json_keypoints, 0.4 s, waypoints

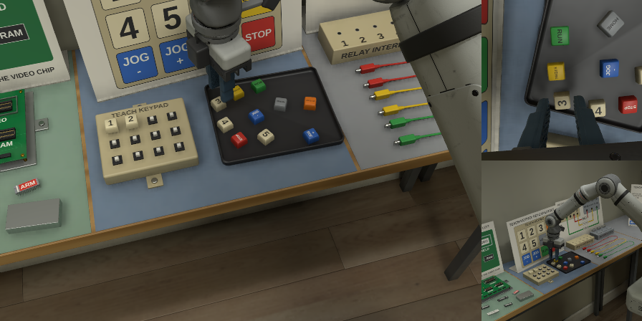R 664 128 46, 0 0 -100, -97 -25 0, 26. Camera 89 281 685, 55 -17 -82, -33 -94 -2
{"arm": {"points": [663.9, 127.6, 165.9, 686.1, 133.6, 45.9, 642.0, 122.3, 45.9]}}

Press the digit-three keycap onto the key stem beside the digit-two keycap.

{"arm": {"points": [663.6, 128.3, 142.1, 685.8, 134.3, 22.1, 641.7, 122.9, 22.0]}}
